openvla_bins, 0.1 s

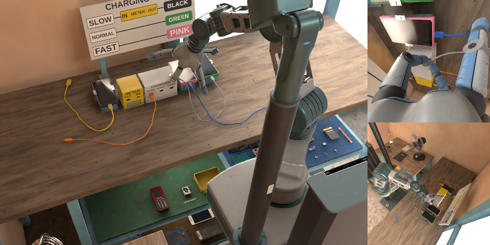R -26 -170 1543, -37 51 78, -39 67 -63, 11, tips 0 -15 157, 116 0 145, 0 15 157, -113 0 147. Base. Camera 1123, 0 -68 -74

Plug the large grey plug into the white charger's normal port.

128 128 128 128 128 128 0 128 128 128 130 128 126 128 128 128 128 128 128 128 128 128
